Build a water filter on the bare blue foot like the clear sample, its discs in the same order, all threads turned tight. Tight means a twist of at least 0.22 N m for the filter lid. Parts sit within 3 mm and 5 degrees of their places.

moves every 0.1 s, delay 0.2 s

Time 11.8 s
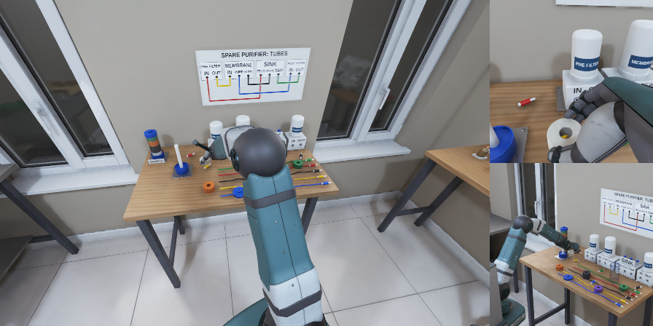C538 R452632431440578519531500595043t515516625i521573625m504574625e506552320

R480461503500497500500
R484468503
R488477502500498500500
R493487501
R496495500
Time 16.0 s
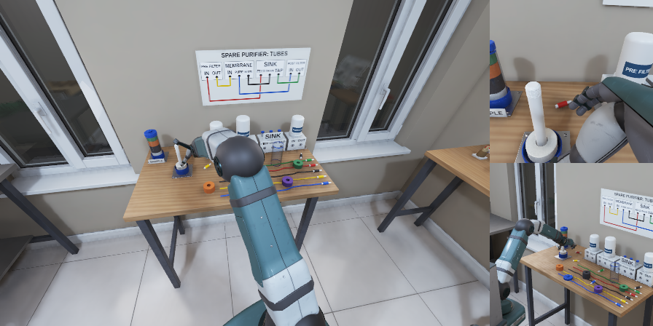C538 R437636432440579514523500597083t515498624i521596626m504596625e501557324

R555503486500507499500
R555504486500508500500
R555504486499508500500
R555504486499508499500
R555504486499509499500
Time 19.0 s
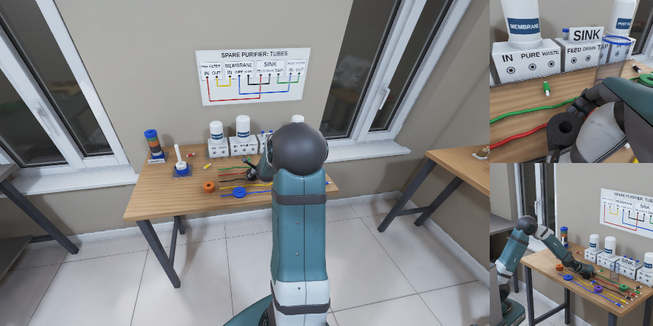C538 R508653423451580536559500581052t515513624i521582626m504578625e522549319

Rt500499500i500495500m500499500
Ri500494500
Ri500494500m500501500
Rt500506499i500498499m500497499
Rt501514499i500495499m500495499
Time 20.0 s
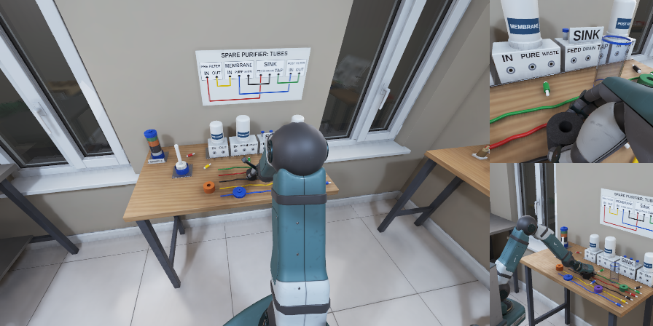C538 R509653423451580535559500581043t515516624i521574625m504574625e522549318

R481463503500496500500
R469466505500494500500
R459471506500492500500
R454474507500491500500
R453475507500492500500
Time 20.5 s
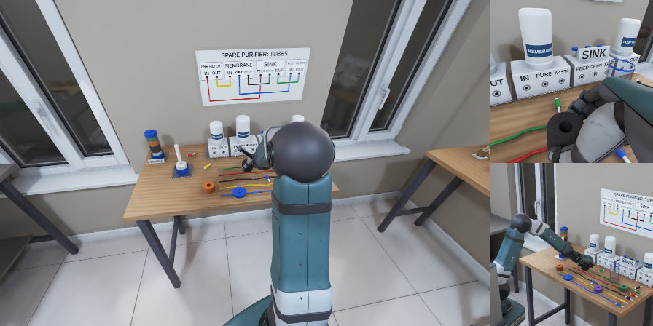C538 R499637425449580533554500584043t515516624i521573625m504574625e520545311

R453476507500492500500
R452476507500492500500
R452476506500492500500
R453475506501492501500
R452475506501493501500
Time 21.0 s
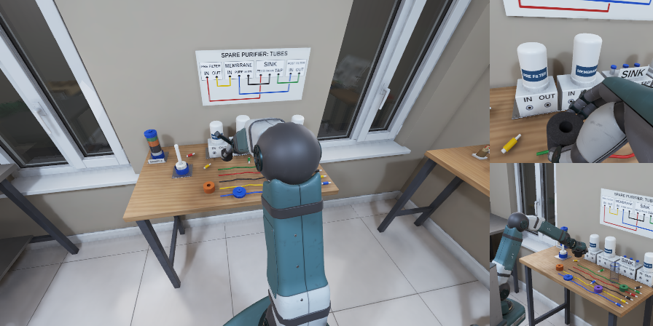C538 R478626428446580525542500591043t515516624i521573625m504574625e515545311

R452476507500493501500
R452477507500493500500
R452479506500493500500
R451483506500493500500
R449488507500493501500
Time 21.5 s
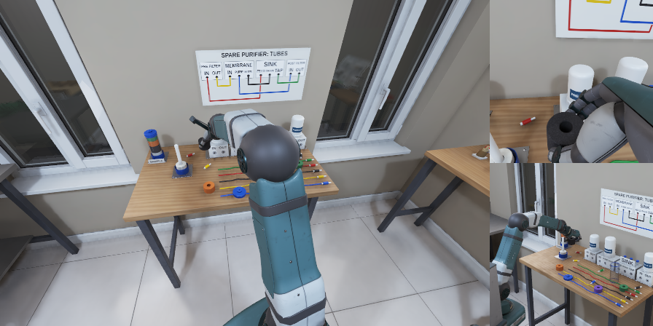C538 R453613431443580518530500595043t515516624i521573625m504574625e509548314

R450496507501494501500
R454503506501494501500
R465507504500495500500
R476508503500497500500
R488504501
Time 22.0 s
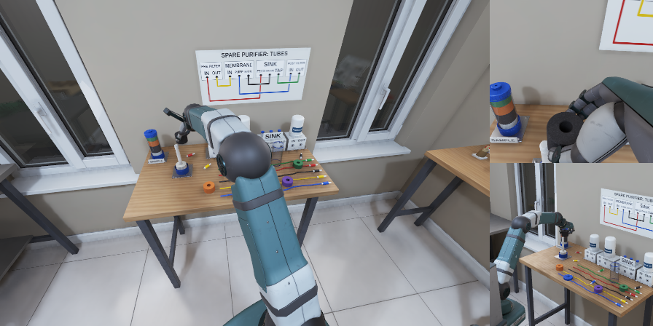C538 R426609435441580510517500599043t515516624i521573625m504574625e497558324

R496501500
hold
hold
R501503501499499499500
R501506501499499498500
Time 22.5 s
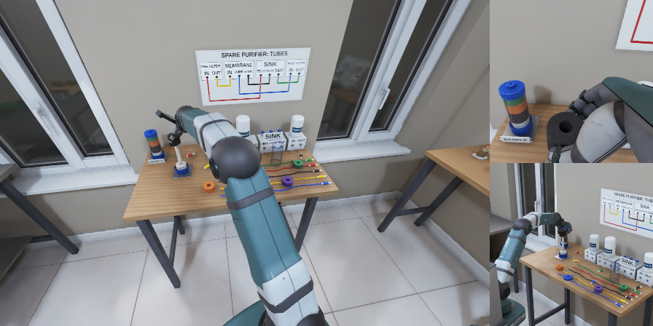C538 R422611435440580509515500599043t515516624i521573625m504574625e495560325

R501509501499499498500
R500511500
R500515500
R500520500
R501530500
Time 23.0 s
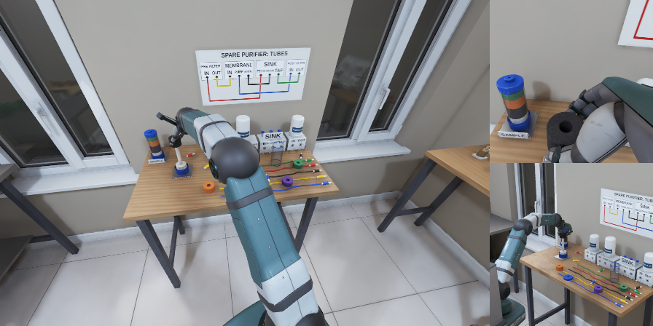C538 R422615435442581508514501599043t515516624i521573625m504574625e494561327

R501538500
R500542500
R500540500
R500531500
R500520500
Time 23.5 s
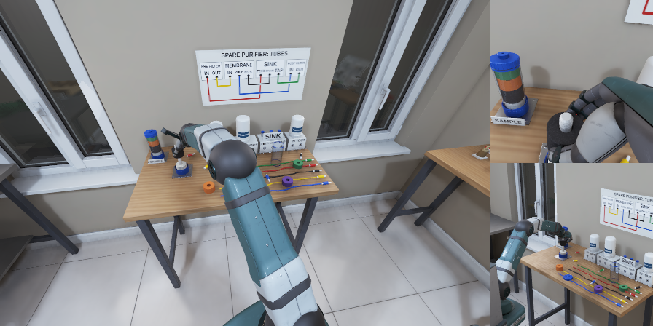C538 R422631435442581508514501599043t515516624i521573625m504574625e493564329

R501510500
hold
hold
hold
hold
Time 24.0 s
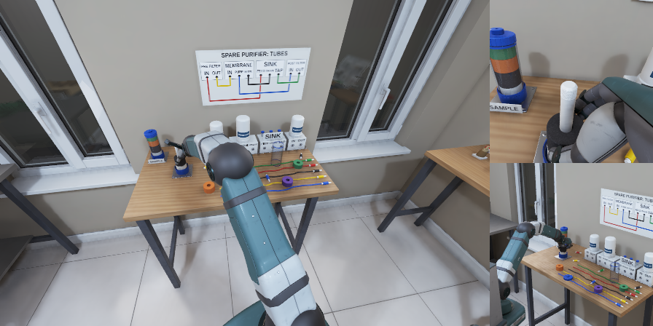C538 R422641435442581508514501599043t515516624i521573625m504574625e492567331

R500501500t502515498i499491498m501494498
R500502500t501505500i500497500m500498500
R500502500t500499500i500501500m500501500
R501501500t499497500i500503500m500504500
R504496499t499496500i500505500m500505500
R508490499500501500500t500484500i500519500m500518500
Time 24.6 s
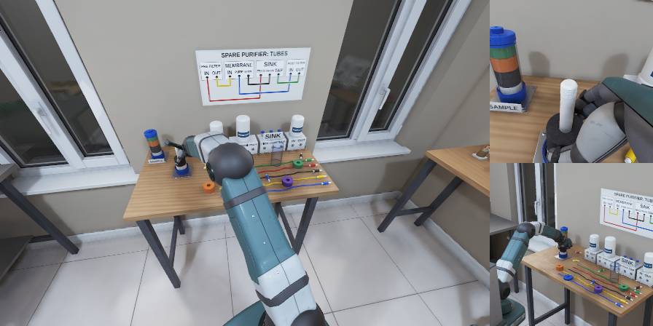C538 R422641436442581508514501599046t516514624i521575625m504575625e492567331

R516480496500502500500t500484500i500519500m500518500
R524474493499503500500t500489500
R531477484500503500500
R536486475500503500500
R537498468500503500500
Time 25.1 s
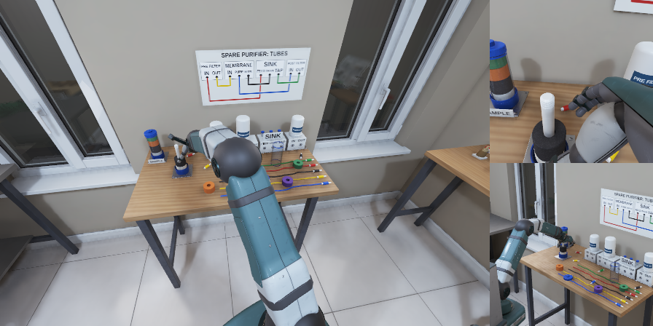C538 R432632432442581510518501598082t515498625i521595625m504595625e498559325

R536507465500503500500
R535512464500503500500
R535512464500503500500
R535511464500503500500
R535512464500503500500
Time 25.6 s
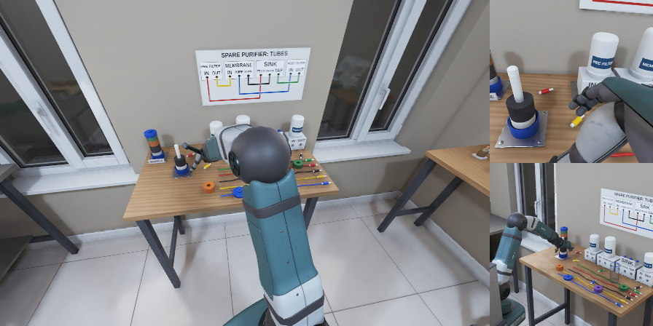C538 R451634415442581514524500597082t515498625i521595625m504595625e508547311

R533511465500503500500
R530510468500503500500
R523508476499503500500
R516506483499502500500
R509503492
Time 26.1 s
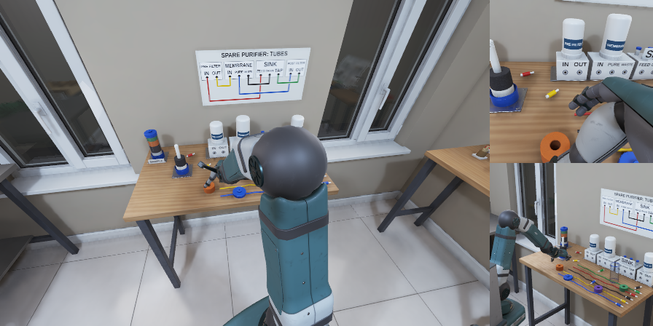C538 R467639398443580518529500596082t515498625i521595625m504595625e515541299

R503501497
hold
hold
R497506505t500504500i500495500m500495500
R493512510
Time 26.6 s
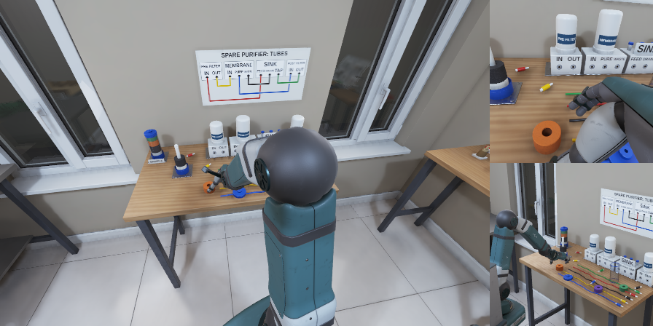C538 R469640395443580518530500595082t515498625i521595625m504595625e516540297

R490519514500499500500i500495500m500495500
R488521515t500503500i500495500m500495500
R488521512500498500500t500503500i500495500m500495500
R488518509t500503500i500495500m500495500
R490515504500498500500t500503500i500495500m500495500
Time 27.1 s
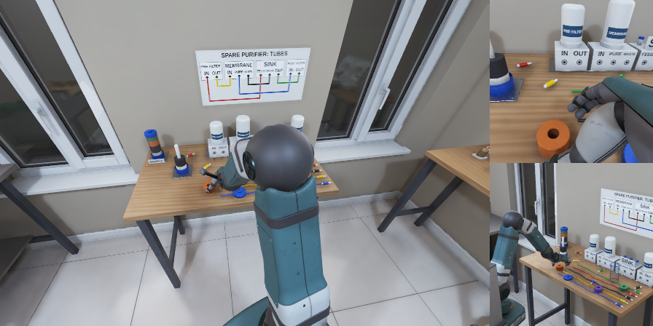C538 R464649402443580517529500596069t515503625i521587625m504587625e511545308

R492511503t500503500i500495500m500495500
R496506501t500503500i500495500m500495500
R499502500t500503500i500495500m500495500
Rt500503500i500495500m500495500
Rt500504500i500495500m500495500
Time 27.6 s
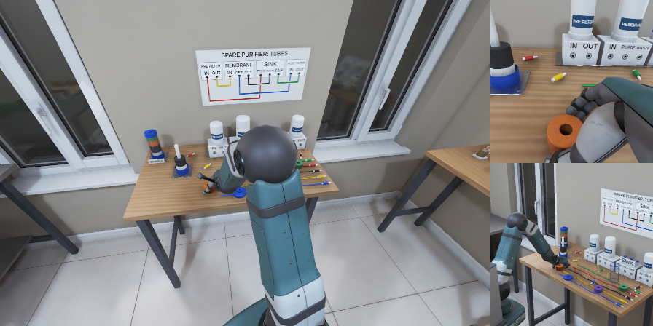C538 R460654403443580516527500596059t515507625i521581625m504581625e508548313

Ri500495500m500495500
Rt500504500i500495500m500495500
Rt500504500i500495500m500495500
Rt500505500i500495500m500495500
Rt500503500i500499500m500499500
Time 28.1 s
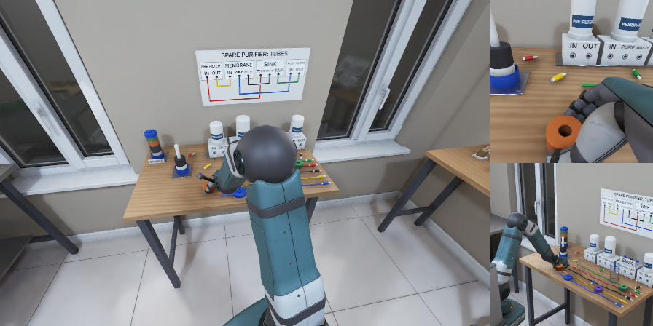C538 R460654403443580516527500596047t515511625i521573625m504574625e508548313

Rt500511499i500495499m500498499
Rt501518497i500491498m500496498
Rt501520497i500489497m500494498
R500498500t501521497i499486497m500491498
R500490500t501520497
R499480501
R495467505
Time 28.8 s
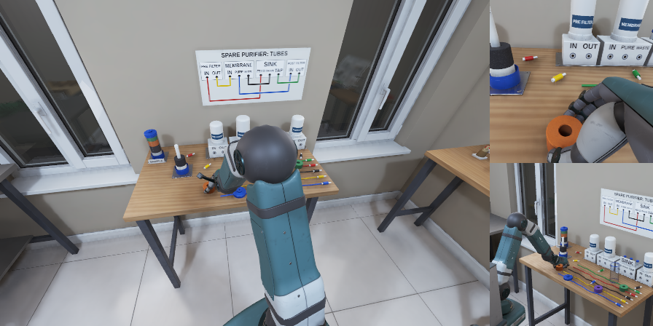C538 R460654403443580516527500596043t515514624i521571625m504572625e508548313

R490459511500499500500
R482457518500498500500
R476460523500497500500
R473462526501497500500
R473462527501497500500
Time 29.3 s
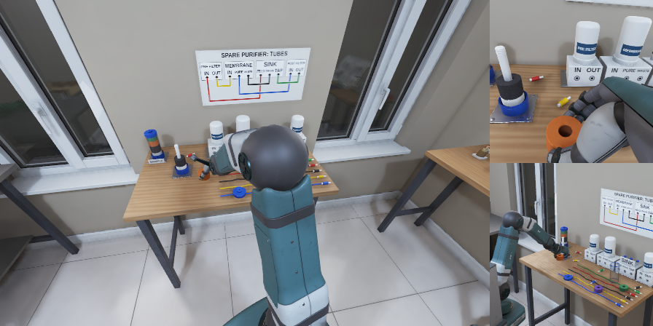C538 R455636409442580515525500597043t515514625i521571625m504572626e510544307

R473463527
R472464527500498501500
R469467528500498500500
R467471528500497500500
R464482527501497500500
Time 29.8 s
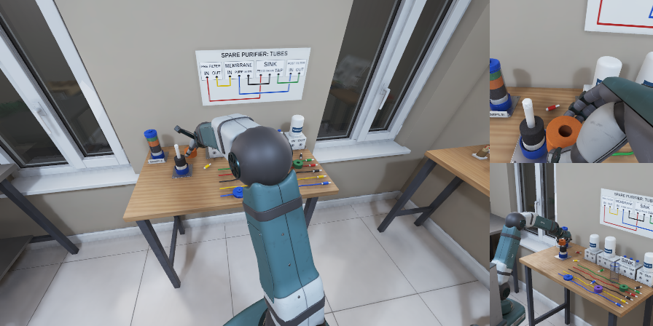C538 R439615424442581512520500598043t515514625i521571625m504572626e505549314

R463492525501497501500
R469501519501497501500
R479505511
R490504504
R497501501
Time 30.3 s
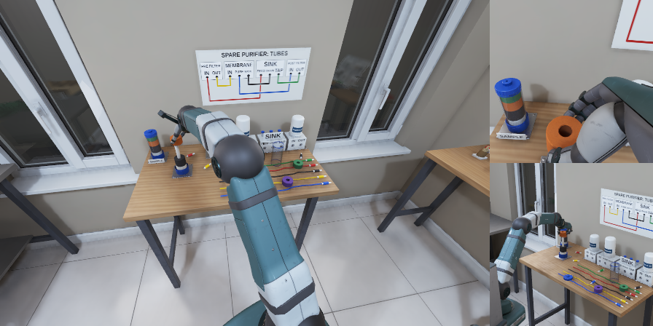C538 R424611434442581509515500599043t515514625i521571625m504572626e497558324

hold
hold
R500504502500499499500
R500508504499499498500
R500511503
R501511501
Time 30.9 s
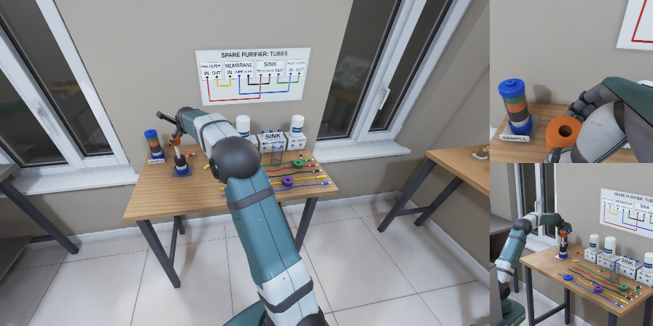C538 R422613436442581509514500599043t515514625i521571625m504572626e495561327

R501515500
R500520500
R500528500
R500531500
R500527501
